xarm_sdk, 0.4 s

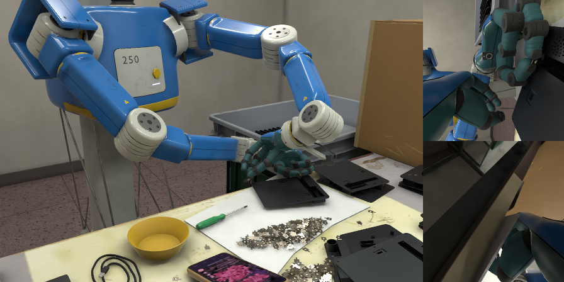R 594 123 786, 81 -59 2, 58 80 14, 0, tips 17 37 106, 19 53 108, 7 44 66. L 492 53 783, -39 -51 -77, 83 -55 -6, 10, tips 15 -34 124, 21 -60 125, 4 -59 125. Base. Camera 1022 -606 1155, -67 66 -33, 70 71 0
right.set_servo_cartesian([594.2, 123.1, 785.5, 81.2, 82.0, 45.0])
right.set_gripper_position(0)
right.move_thumb(17.3, 37.3, 106.1)
right.move_index(19.0, 52.9, 107.5)
right.move_middle(6.5, 44.2, 65.6)
left.set_servo_cartesian([491.8, 52.5, 783.3, -175.6, 39.9, 59.5])
left.set_gripper_position(92)
left.move_thumb(15.3, -34.1, 124.1)
left.move_index(21.3, -59.7, 125.4)
left.move_middle(4.0, -59.3, 124.9)
base.move(0.0, 0.0, 0.0)

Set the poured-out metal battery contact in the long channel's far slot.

right.set_servo_cartesian([594.0, 123.3, 785.3, 81.2, 82.1, 45.0])
right.move_thumb(18.3, 39.5, 105.0)
right.move_index(19.9, 50.7, 106.5)
right.move_middle(6.5, 44.2, 65.5)
left.set_servo_cartesian([488.6, 54.7, 783.6, -176.1, 39.8, 57.4])
left.set_gripper_position(89)
left.move_thumb(15.4, -34.3, 124.2)
left.move_middle(4.0, -59.5, 125.0)
base.move(0.0, 0.1, 0.0)
